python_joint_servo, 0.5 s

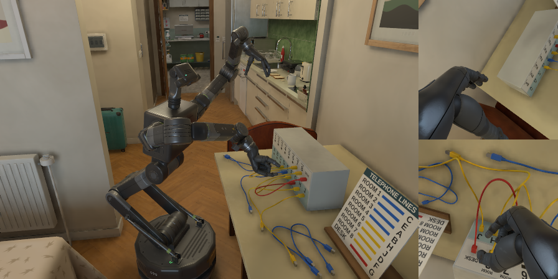R joints 131 35 -119 110 65 -60 -98, 624 -154 965, 99 3 -16, -16 -3 -99, 14, tips 15 27 124, 15 67 125, 6 43 74, -10 40 66, -21 39 60. L joints 155 52 -83 87 101 -112 38, 405 294 1265, -1 0 -100, -100 0 1, 96, tips 15 12 123, 21 -106 124, 4 -106 125, -13 -107 122, -28 -104 102. Torso joints 178. Base. Camera 793 -1200 1557, -38 83 -40, 92 40 -2
right.servo_j([2.284, 0.606, -2.082, 1.913, 1.129, -1.051, -1.707])
right.gripper.move(0.014)
right.move_thumb(0.015, 0.027, 0.124)
right.move_index(0.015, 0.067, 0.125)
right.move_middle(0.006, 0.043, 0.074)
right.move_ring(-0.010, 0.040, 0.066)
right.move_little(-0.021, 0.039, 0.060)
left.servo_j([2.714, 0.908, -1.453, 1.524, 1.767, -1.953, 0.664])
left.gripper.move(0.096)
left.move_thumb(0.015, 0.012, 0.123)
left.move_index(0.021, -0.106, 0.124)
left.move_middle(0.004, -0.106, 0.125)
left.move_ring(-0.013, -0.107, 0.122)
left.move_little(-0.028, -0.104, 0.102)
torso.move(0.178)
base.move(0.000, 0.000, 0.000)

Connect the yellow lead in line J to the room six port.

right.servo_j([2.287, 0.606, -2.081, 1.921, 1.127, -1.055, -1.702])
right.gripper.move(0.013)
right.move_thumb(0.016, 0.027, 0.124)
right.move_little(-0.022, 0.039, 0.060)
left.servo_j([2.718, 0.913, -1.451, 1.529, 1.770, -1.957, 0.667])
base.move(0.026, -0.016, 0.003)
